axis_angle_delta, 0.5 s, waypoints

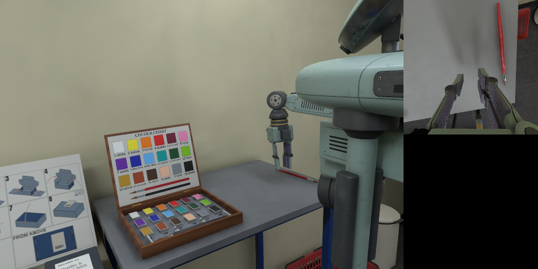R 625 -127 76, -10 -1 -100, -11 -99 2, 30. Base. Camera -210 547 422, 90 -38 -20, -39 -92 -6

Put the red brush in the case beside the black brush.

position: 2.9 -8.7 -2.2; rotation: 0.08 -0.34 0.94 16.1
base: 0.0 0.0 0.0
